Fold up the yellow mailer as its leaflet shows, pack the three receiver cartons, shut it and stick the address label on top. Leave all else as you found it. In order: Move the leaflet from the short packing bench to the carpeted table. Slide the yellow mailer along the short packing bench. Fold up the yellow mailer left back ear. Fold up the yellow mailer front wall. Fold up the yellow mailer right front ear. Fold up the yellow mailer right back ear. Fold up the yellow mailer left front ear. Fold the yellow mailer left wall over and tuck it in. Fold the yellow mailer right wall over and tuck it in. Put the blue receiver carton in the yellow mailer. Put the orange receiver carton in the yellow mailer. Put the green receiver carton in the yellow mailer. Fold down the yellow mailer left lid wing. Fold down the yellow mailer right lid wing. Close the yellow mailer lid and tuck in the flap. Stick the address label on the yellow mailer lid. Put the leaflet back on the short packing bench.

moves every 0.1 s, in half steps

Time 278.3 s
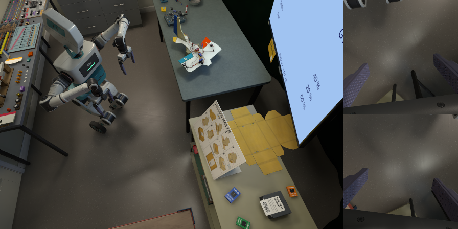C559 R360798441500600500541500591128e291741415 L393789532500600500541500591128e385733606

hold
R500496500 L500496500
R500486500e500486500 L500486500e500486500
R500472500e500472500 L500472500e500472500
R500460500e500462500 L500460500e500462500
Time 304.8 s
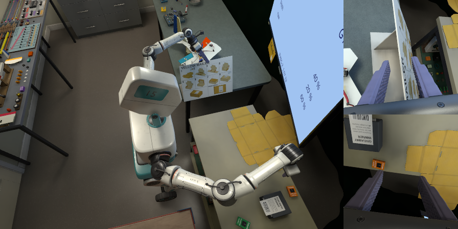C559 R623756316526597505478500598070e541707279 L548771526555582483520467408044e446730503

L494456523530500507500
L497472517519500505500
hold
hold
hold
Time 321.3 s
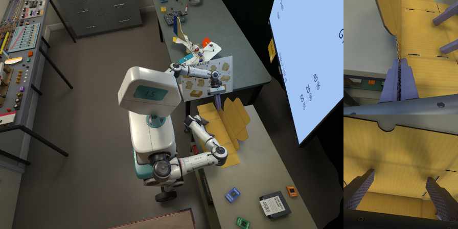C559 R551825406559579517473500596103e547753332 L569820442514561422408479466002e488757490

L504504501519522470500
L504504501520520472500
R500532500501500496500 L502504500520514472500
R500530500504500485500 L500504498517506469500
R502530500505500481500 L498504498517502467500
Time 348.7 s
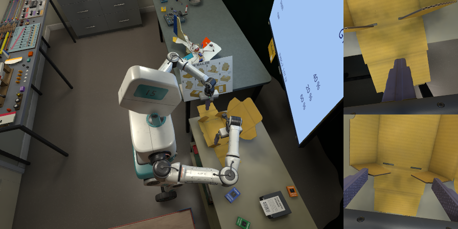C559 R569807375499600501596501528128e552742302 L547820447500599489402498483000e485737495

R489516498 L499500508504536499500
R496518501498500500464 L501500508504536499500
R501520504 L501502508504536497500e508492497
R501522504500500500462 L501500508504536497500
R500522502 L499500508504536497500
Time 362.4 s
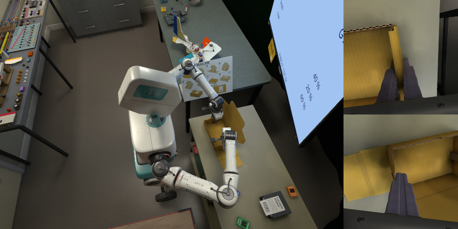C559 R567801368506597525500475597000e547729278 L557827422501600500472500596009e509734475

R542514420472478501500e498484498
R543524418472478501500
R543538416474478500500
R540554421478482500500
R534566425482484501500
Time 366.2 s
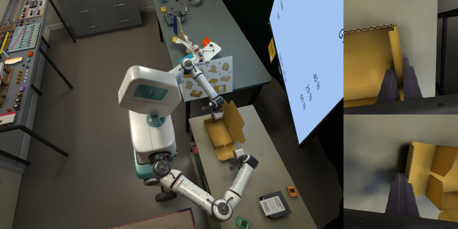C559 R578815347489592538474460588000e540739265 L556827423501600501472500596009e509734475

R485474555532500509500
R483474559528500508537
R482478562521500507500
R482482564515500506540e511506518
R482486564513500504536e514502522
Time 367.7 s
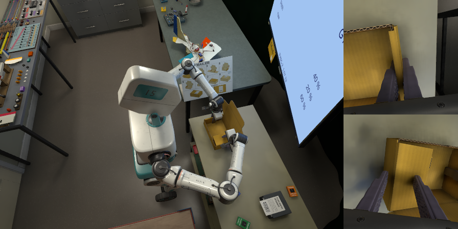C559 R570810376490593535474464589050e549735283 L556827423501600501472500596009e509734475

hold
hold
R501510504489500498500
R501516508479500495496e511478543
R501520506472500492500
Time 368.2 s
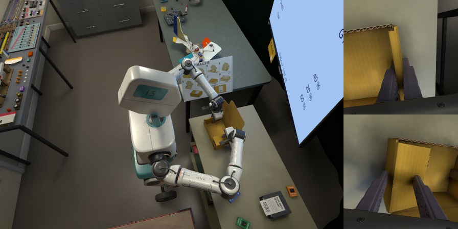C559 R570812376493596525473474593050e550733288 L556827423501600501472499596009e509734475

R502526502468500491491
R502532498466500489500
R503538495466500489483
R503548493479500493500
R501554496494500499490
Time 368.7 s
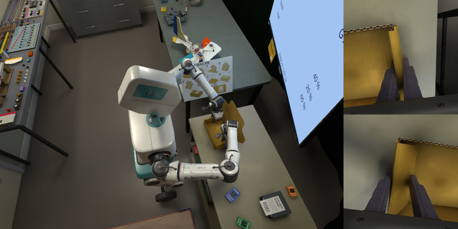C559 R571821375501600499472501596029e553731306 L556827423501600501472500596009e509734475

R503540493500500502490
R501522494500500502490
R503512491500500500488
R503508491502500500490
R501506494500500502490
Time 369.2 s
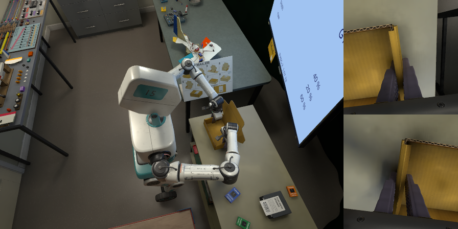C559 R571824373501600500472500596016e553733305 L556827423501600501472500596009e509734475

hold
hold
R502506498
R502510498
R500516498500500500490
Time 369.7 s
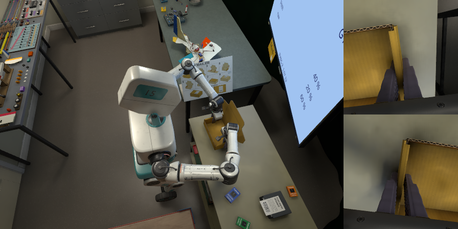C559 R571824372500600500472501596011e553733304 L556827423501600501472500596009e509734475

R500522498
R498526502500500500497
hold
hold
R498526500500500502505
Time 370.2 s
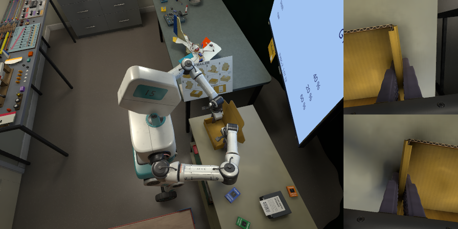C559 R571825372501600500472501596009e553733304 L556827423501600501472500596009e509734475

hold
hold
hold
R498514502
hold
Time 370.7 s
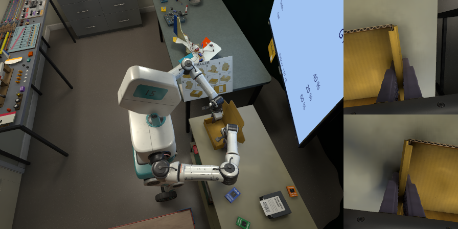C559 R571826372501600500472500596009e553734304 L556827423501600501472500596009e509734475

L502502502500500500500
hold
hold
L502502500
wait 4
L500502500500500500517
hold
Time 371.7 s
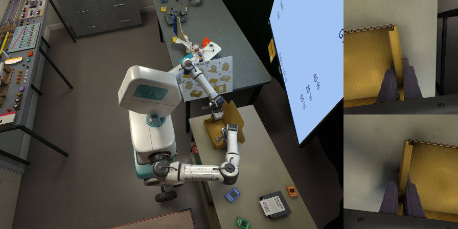C559 R571826372500600500472500596009e553734304 L556827423501600500472500596009e509734475

hold
L502502500
hold
hold
L500494500
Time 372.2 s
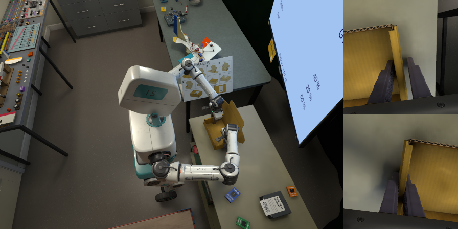C559 R571826372500600500472500596009e553734304 L556827423501600501472500596026e509734475

L500462500498498502500
L500428498
L499414496
L499422494498498498497
L499444484491490493500
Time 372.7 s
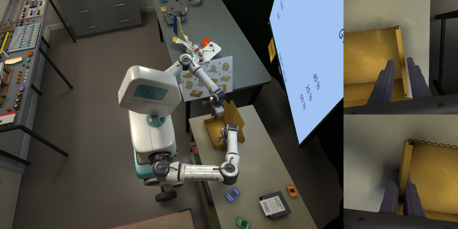C559 R571826372500600500472500596009e553734304 L556808422502600498469502595026e507726477

L501468471484484490500
L500486464480480487500
L501494459477478485500
L499496458477476485493
L499496460477476485489e479506520
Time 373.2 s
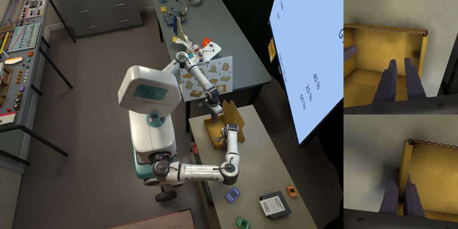C559 R571826372500600500472500596009e553734304 L556805411516597481453525585012e501727483

L501494459477478485500e479506520
L501492459477478485500e481508517
L501492459475478486500
L500494462477478485496
L500494462477478485500
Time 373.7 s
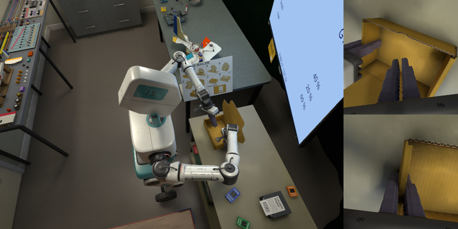C559 R571826372500600500472500596009e553734304 L555802400535588467442548565006e497729487

L500492462477476485494
L502492461477476485500
L503494457477478485500
L509498446477478485500
L517502430477478485500
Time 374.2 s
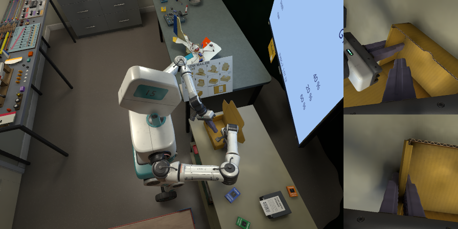C559 R571826372500600500472500596009e553734304 L556801387554573459438568540000e497739487

L526510415480482487500
L530514414484484488500e556560434
L524520435489488492500
L514524461493494495500
R498512502 L508526487
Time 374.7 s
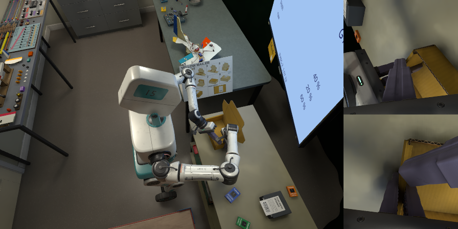C559 R571826372500600500472500596009e553734304 L561806370564564458440576525000e508754473

R498514502 L504526499
R498516502 L500526502500500500500
R498518502 L499530504
R498518502 L499540506
R498518502 L499546506
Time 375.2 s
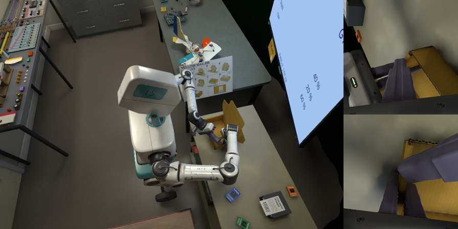C559 R571827372501600500472500596009e553735304 L562808370566561456443578524000e507758473

R498518502 L499552506
L499560508
hold
L497560509
hold
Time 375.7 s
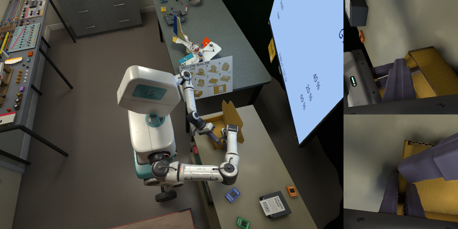C559 R571827372500600500472500596009e553735304 L562808370567559455445580522000e505760474

hold
R498510502 L499534508
R498506502 L499508508e519470493
R498504500 L499482508e519460495
R498504502 L499462508e515458495
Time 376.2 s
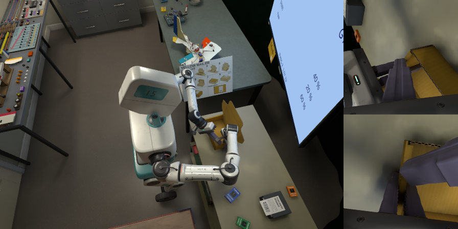C559 R571827372501600500472500596009e553735304 L562805371564563457440577524000e507756474

R501504508500494502500 L503464508502494502500
R503504516500488502500 L504486512502488502500
R504504522500486500500 L507500515500484502500
R502504522500486500500 L506502513500486500500
R502504514500490500500 L503500508
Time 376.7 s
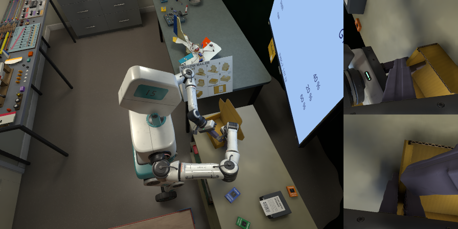C559 R572827376500600500463500593009e553735308 L563802374568564465438576518000e509754472

hold
L502502502500498500500
hold
L500502500
R500500500
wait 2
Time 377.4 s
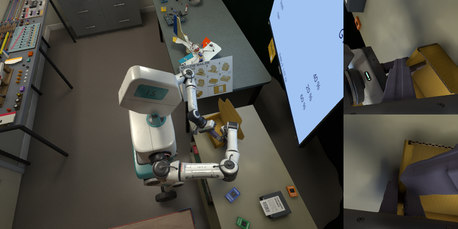C559 R572827376500600500462500592009e553736308 L563802374568564465437576518000e509754472

hold
R500500500500500500515
hold
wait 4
R500498500
R500466500
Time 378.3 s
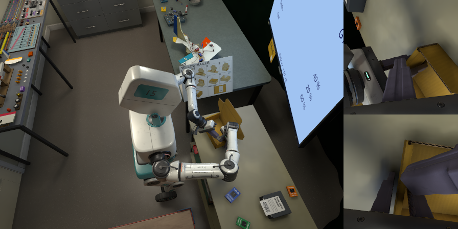C559 R572827376500600500462500592024e553735308 L563802374568564465437576518000e509754472

R500424500 L500500500
R502402498500502500500
R501406492498508500506 L500498502500500500510
R499428482496518499500 L499480529498494511508
R502454473493528497511 L496456563496486523514
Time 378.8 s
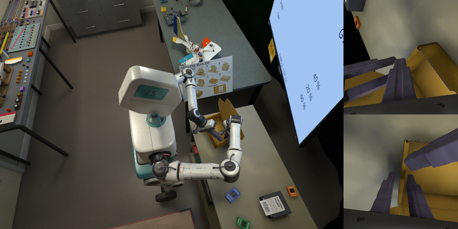C559 R572805374501600499468501595024e552724304 L563800376567566466435574516000e508752474

R500474465491532497500 L491442583495482531500
R502488461491536495508 L490440585493480532520
R502494461493536495500 L491440583493480532500
R502494463493536495505 L492440584493480532506
R502496463491536495500e494480491 L492446586493480532500
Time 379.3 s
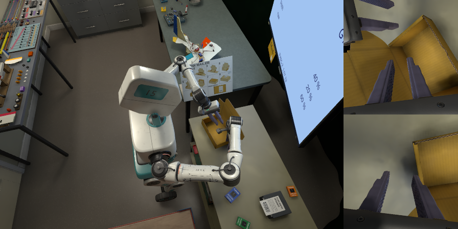C559 R573800365504600491501509600045e551720299 L561784399551581472415553498026e497736487

R502496463491536495504e494482491 L493454590493480534505
R500494464491536497500 L493460592493482534500
R500496462493536497504 L493466592493482532506e465476520
R502498461493536495500 L491470595493480532500
R502500461491536495500 L492470597495480531503
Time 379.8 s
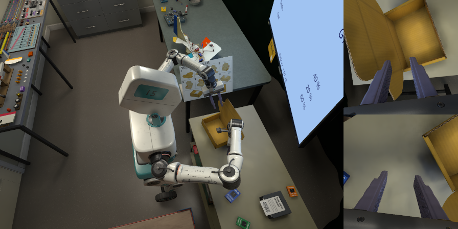C559 R573799354503598483535515592053e549716296 L559773425529592474405524479037e487730494

R500502464491536497500 L495480594495482529500
R500502464491536495505 L497496590496484525500
R502504461493536495500 L498518589498486523500
R502504461493534495500 L500536587497488521500
R500506462491534495500 L502532559498492512500
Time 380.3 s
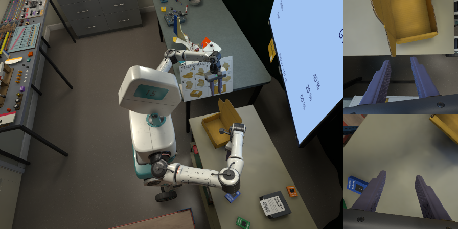C559 R573800344500597475565519574058e548716292 L558774449510595472406500465040e484730495

R500506462491536495505 L502514524
R500504462493536495500
R500504462493536497500
R500506462491536497500
R500506462491536495505e496496490 L500502500
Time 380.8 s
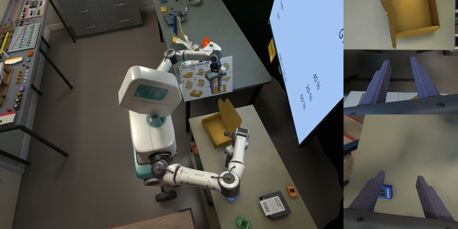C559 R573801333494595469586521546063e548716288 L558776453509596472407499464040e484731495

R500504464493536495500e496496488
R500504464493536495500e496498487
R500506464493536495500
R500506464491536495504
R498504464491536495500
